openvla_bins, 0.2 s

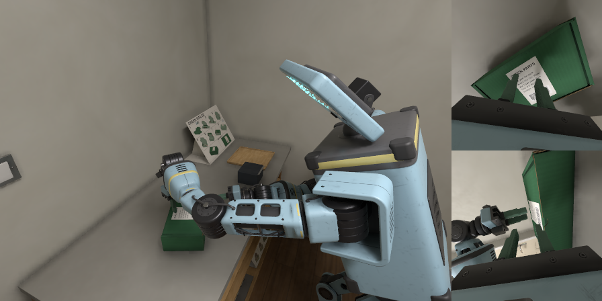R -54 217 992, -98 18 9, 20 88 43, 35. L -192 232 998, 2 90 44, 71 -33 63, 34. Base. Camera 754, -2 -90 -44

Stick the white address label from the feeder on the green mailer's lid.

130 127 128 128 128 128 116 153 127 128 128 128 128 79 128 128 128
